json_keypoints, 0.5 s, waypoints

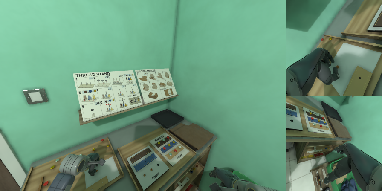R 345 -363 107, 5 -4 -100, 95 -31 6, 96, tips 15 -12 123, 21 106 124, 4 106 125, -13 107 122, -28 104 102. L 545 231 28, 0 0 -100, -100 2 0, 8, tips 18 -31 106, 18 -63 108, 6 -43 74, -10 -40 66, -21 -39 59. Base. Camera 125 -10 635, 94 -10 -34, -10 -99 0
{"right": {"points": [339.3, -358.4, 226.7, 289.7, -345.4, 103.7, 399.9, -381.1, 110.2], "thumb": [15.0, -12.0, 123.1], "index": [21.1, 105.6, 124.2], "middle": [4.0, 106.3, 125.3], "ring": [-12.5, 106.7, 121.6], "little": [-28.1, 104.4, 102.2]}, "left": {"points": [544.6, 231.4, 148.3, 530.9, 231.6, 28.3, 558.5, 231.0, 28.3], "thumb": [17.5, -30.6, 106.3], "index": [17.7, -63.2, 108.1], "middle": [5.8, -43.1, 73.8], "ring": [-9.7, -40.0, 65.6], "little": [-21.4, -38.8, 59.1]}, "base": [0.0, 0.0, 0.000]}

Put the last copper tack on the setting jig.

{"right": {"points": [339.2, -358.3, 226.9, 289.6, -345.3, 103.8, 399.8, -381.0, 110.4]}, "left": {"points": [544.6, 232.3, 124.8, 534.4, 232.6, 4.8, 554.6, 232.2, 4.8], "thumb": [17.5, -35.1, 106.3], "index": [18.7, -58.7, 108.1], "middle": [5.7, -43.2, 74.1], "ring": [-9.7, -40.1, 65.7], "little": [-21.1, -38.8, 59.2]}}
